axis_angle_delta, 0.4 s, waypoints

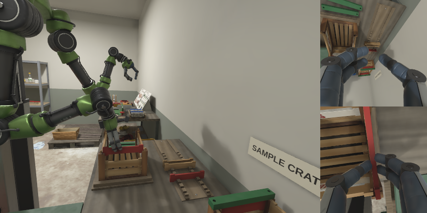R 393 -170 171, 26 -11 -96, -4 -99 11, 2, tips 0 -10 144, 12 9 147, -12 10 146. L 501 336 471, 31 -43 -85, 95 22 24, 18, tips 0 18 145, 12 -17 146, -12 -17 146. Base. Camera 393 -850 490, 26 95 -18, 97 -25 6

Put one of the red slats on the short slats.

right position: -0.1 0.0 -1.9; gripper: 0.0; thumb: 0.0 2.6 -1.5; index: 0.0 -2.5 -1.4; middle: 0.0 -2.4 -1.3
left position: 0.0 0.0 0.0; gripper: 1.8; thumb: 0.0 0.0 0.0; index: 0.0 0.0 0.0; middle: 0.0 0.0 0.0
base: 0.0 0.0 0.0
